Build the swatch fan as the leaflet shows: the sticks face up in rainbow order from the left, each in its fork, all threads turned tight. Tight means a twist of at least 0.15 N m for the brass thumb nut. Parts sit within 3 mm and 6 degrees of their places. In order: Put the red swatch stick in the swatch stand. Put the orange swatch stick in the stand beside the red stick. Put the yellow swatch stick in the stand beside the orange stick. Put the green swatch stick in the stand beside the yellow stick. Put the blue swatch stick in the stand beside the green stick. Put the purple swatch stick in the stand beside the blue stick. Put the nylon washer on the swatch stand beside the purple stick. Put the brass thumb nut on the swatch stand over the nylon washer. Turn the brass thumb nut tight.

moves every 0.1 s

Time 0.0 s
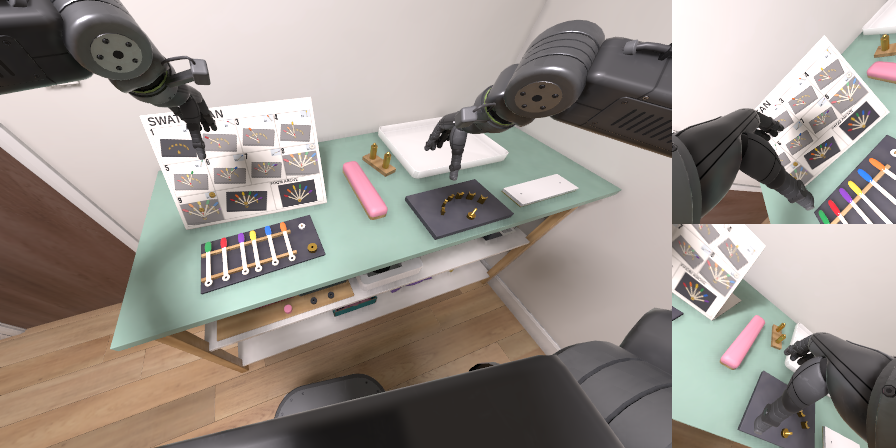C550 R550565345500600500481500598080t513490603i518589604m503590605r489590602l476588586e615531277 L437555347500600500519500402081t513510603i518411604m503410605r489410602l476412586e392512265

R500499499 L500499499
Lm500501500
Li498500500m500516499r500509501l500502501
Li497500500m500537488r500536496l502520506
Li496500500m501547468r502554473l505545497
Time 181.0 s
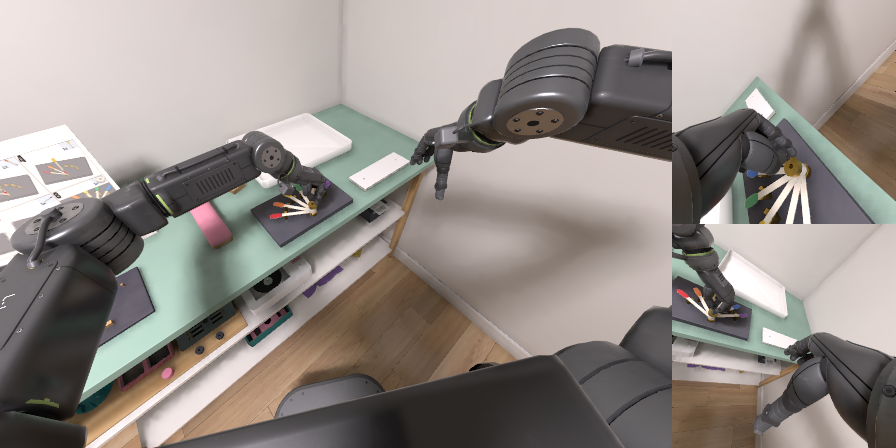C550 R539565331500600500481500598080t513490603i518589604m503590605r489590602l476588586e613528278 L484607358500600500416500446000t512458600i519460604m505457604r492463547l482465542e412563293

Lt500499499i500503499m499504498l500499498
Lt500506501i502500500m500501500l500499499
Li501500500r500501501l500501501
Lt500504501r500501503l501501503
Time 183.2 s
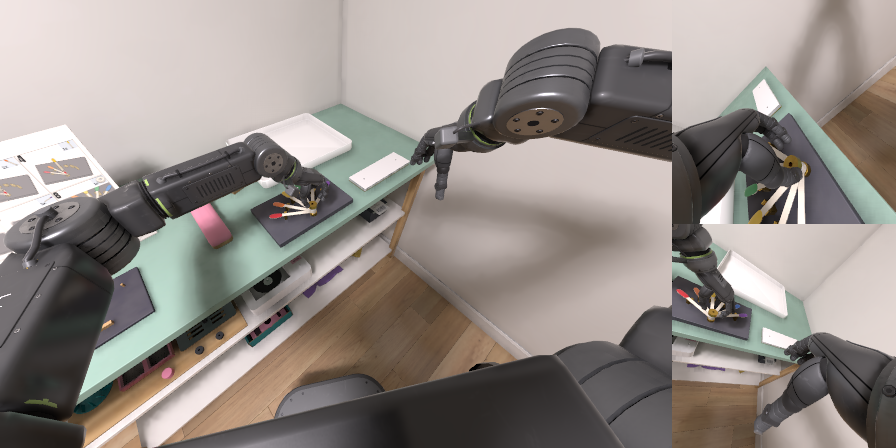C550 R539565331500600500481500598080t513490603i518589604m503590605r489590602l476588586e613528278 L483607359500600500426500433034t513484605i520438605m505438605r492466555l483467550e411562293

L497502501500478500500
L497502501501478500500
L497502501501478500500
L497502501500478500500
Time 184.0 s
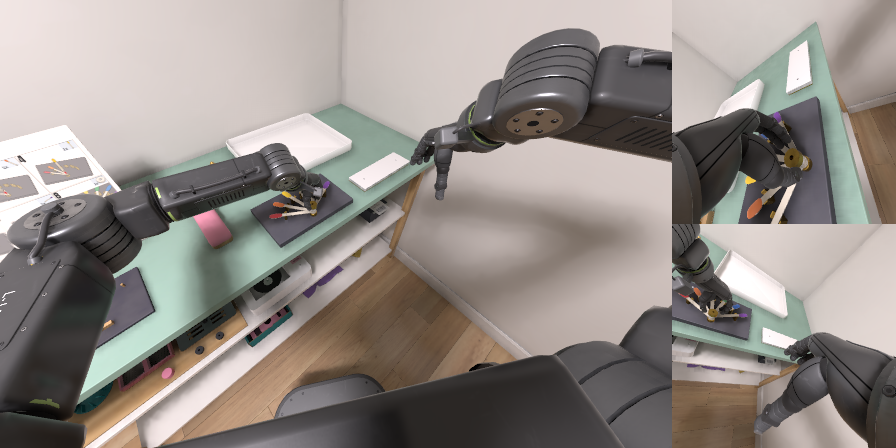C550 R539565331500600500481500598080t513490603i518589604m503590605r489590602l476588586e613528278 L482609360500600500466500406034t513484605i520438605m505438605r492466555l483467550e412561293

L499508500500483500500
L500512499500487501500
L499511499
hold
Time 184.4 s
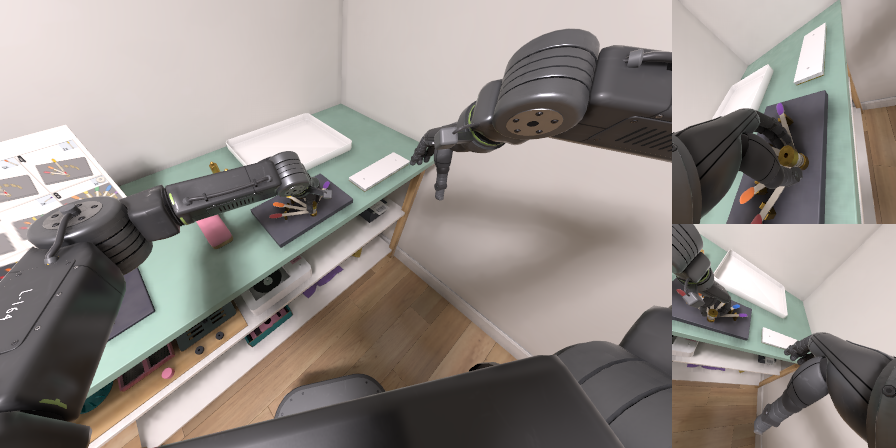C550 R539565331500600500481500598080t513490603i518589604m503590605r489590602l476588586e613528278 L481613361500600500483500401034t513484605i520438605m505438605r492466555l483467550e415563294

hold
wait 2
L499499499501500499500t500495500i500504500m500504500
L499499500
Lt500495500i500504500m500504500
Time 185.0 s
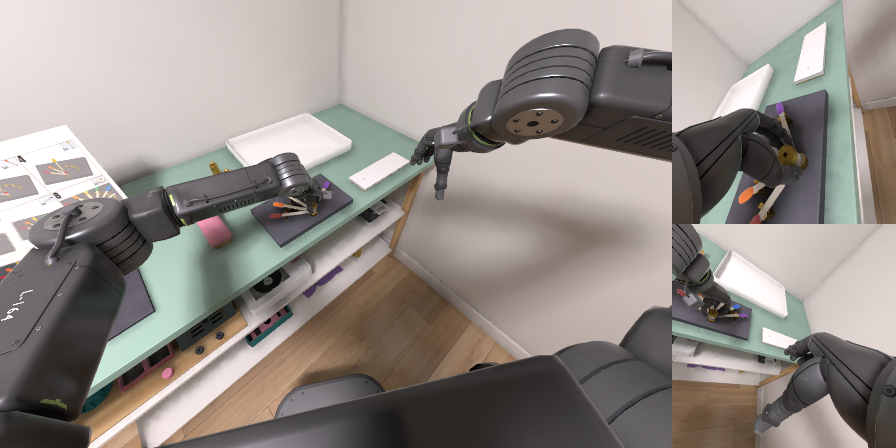C550 R539565331500600500481500598080t513490603i518589604m503590605r489590602l476588586e613528278 L481613361500600500483500401028t513481605i520441605m505440605r492466555l483467550e415564294

Lt500495500i500504500m500504500
Lt499500500i500504500m500504500
Lt500501500i500504500m500504500
Li500504500m500504500
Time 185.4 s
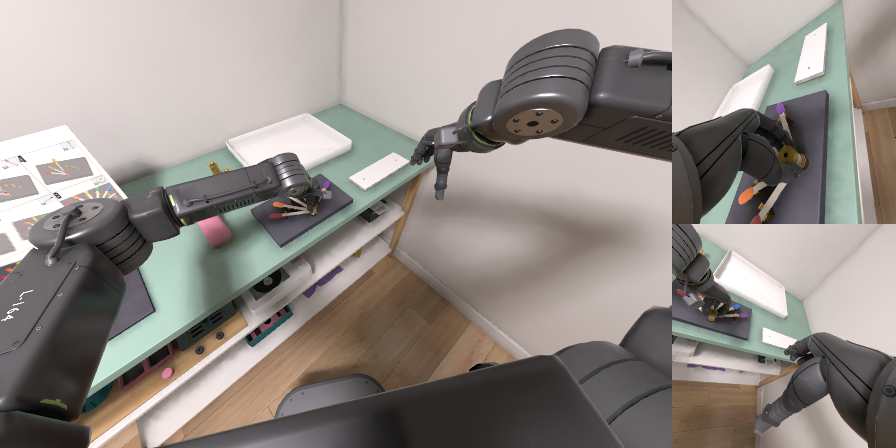C550 R539565331500600500481500598080t513490603i518589604m503590605r489590602l476588586e613528278 L481613361500600500483500401022t513481605i520446605m505445605r492466555l483467550e415564294

Li500504500m501500500
Lm500499500
Lt501485497i499505499m500506498r500500499l500500499
Lt502474491i498510496m499512495r500500497l500500498
Lt502477493m499510496
Lt502476491i498512495m499511495l500500498
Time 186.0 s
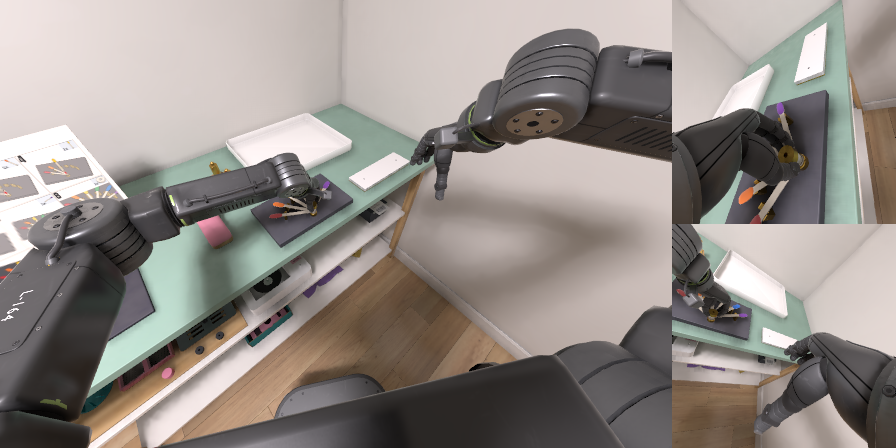C550 R539565331500600500481500598080t513490603i518589604m503590605r489590602l476588586e613528278 L481613361500600500483500401018t513477604i520448605m505446605r492466553l482467548e415564294

Lr500500498l500500498
Lr500500498
Lr500500498l501500498
hold
Lr500500498l500500498
hold
L499499499500502500500
L498499499500507500500r499499498l500499499
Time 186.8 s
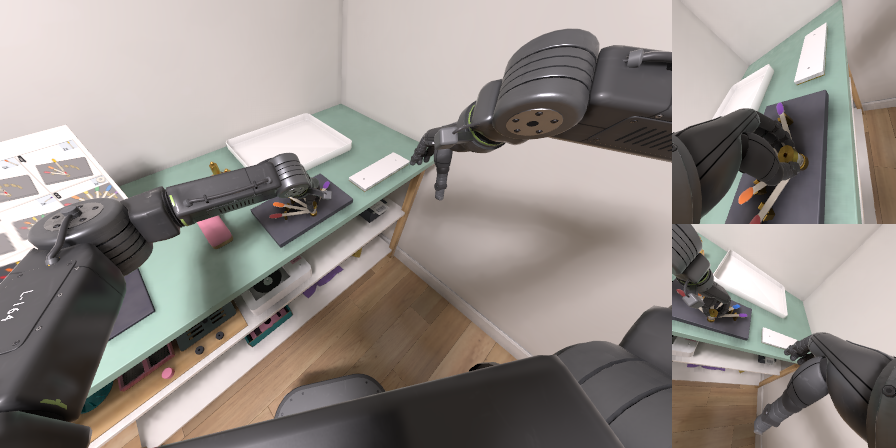C550 R539565331500600500481500598080t513490603i518589604m503590605r489590602l476588586e613528278 L481613361500600500483500401017t513477604i521448605m504447605r492466549l482467545e415564294

L498499499500513500500
L498499499500516500500t501475490l500499499
L498499499500518500500t501472489i497514495m500512495r500499499l500499499
L499499499500518500500t501469487i497516494m500514494e496497499
